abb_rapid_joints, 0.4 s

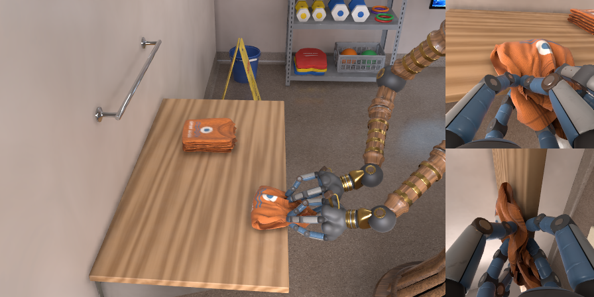R joints 57 43 -136 98 -51 -62 -25, 648 -74 14, 95 15 -29, -31 70 -64, 27, tips 0 -20 179, 28 0 178, 0 26 179, -28 0 179. L joints -93 50 136 97 54 -49 28, 651 26 14, 92 -27 -30, 4 -68 73, 3, tips 0 14 179, 13 2 180, -2 -9 180, -14 -2 179. Torso joints 455. Base. Camera 784 1135 1080, 7 -82 -57, -100 -6 -3
T_ROB_R: MoveAbsJ [56.6,43.4,-135.5,98.1,-51.2,-61.9,-25.3], vmax, fine, tool0;
T_ROB_R: g_MoveTo 27.1;
T_ROB_R: Set_thumb [0.0,-20.2,178.9];
T_ROB_R: Set_index [27.8,-0.2,178.4];
T_ROB_R: Set_middle [0.2,26.5,178.6];
T_ROB_R: Set_ring [-27.7,0.0,178.5];
T_ROB_L: MoveAbsJ [-93.2,49.7,135.9,97.3,53.8,-48.8,28.3], vmax, fine, tool0;
T_ROB_L: g_MoveTo 3.5;
T_ROB_L: Set_thumb [0.0,13.7,179.2];
T_ROB_L: Set_index [12.5,2.3,179.8];
T_ROB_L: Set_middle [-2.1,-9.4,180.2];
T_ROB_L: Set_ring [-13.5,-2.4,178.9];
Set_torso [454.9];
Set_base [0.0,0.0,0.0];

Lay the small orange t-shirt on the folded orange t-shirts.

T_ROB_R: MoveAbsJ [56.3,43.8,-135.3,98.7,-49.9,-61.0,-25.9], vmax, fine, tool0;
T_ROB_R: g_MoveTo 12.8;
T_ROB_R: Set_thumb [0.0,-12.3,179.1];
T_ROB_R: Set_index [22.5,-0.2,178.5];
T_ROB_R: Set_middle [0.1,19.3,178.8];
T_ROB_R: Set_ring [-20.5,0.0,178.7];
T_ROB_L: MoveAbsJ [-93.2,49.6,135.8,97.3,53.7,-48.9,28.4], vmax, fine, tool0;
T_ROB_L: g_MoveTo 0.0;
T_ROB_L: Set_thumb [0.0,-11.9,162.4];
T_ROB_L: Set_index [-24.1,0.2,152.1];
T_ROB_L: Set_middle [-0.4,28.6,150.8];
T_ROB_L: Set_ring [21.3,0.4,153.1];
Set_base [-0.2,0.0,0.0];
